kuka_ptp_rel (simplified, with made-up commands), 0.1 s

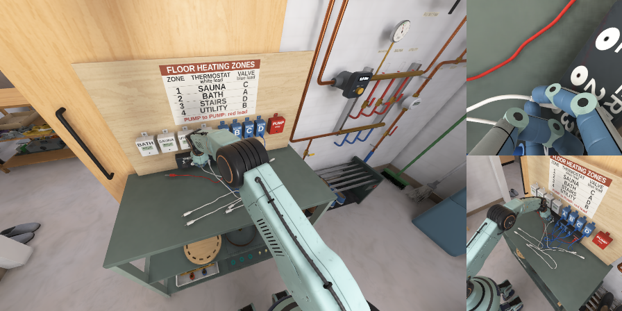R joints -16 53 57 -11 42 22, 707 182 62, 36 0 -93, 93 0 36, 20, tips 0 27 100, 8 -11 142, -9 -10 141. Torso joints 277. Base. Camera 50 186 685, 72 -21 -66, -28 -96 0

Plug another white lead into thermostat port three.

GRIP(5.0)
